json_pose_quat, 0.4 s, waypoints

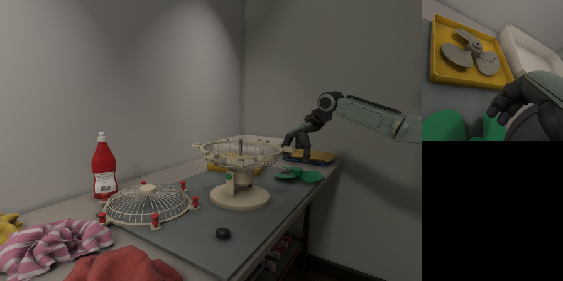R 447 -258 98, 0 0 -100, 71 -70 1, 71, tips 19 11 149, 31 101 150, 8 101 150, -13 48 79. Base. Camera 482 812 347, 29 -94 -17, -96 -29 0
{"arm": {"position": [0.447, -0.258, 0.098], "rotation": [0.003, 0.922, 0.386, 0.001], "gripper": 0.071, "thumb": [0.019, 0.011, 0.149], "index": [0.031, 0.101, 0.150], "middle": [0.008, 0.101, 0.150], "ring": [-0.013, 0.048, 0.079]}, "base": [0.000, 0.000, 0.000]}

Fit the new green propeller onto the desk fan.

{"arm": {"position": [0.444, -0.257, 0.082], "rotation": [0.002, 0.923, 0.384, -0.002], "ring": [-0.013, 0.048, 0.080]}}
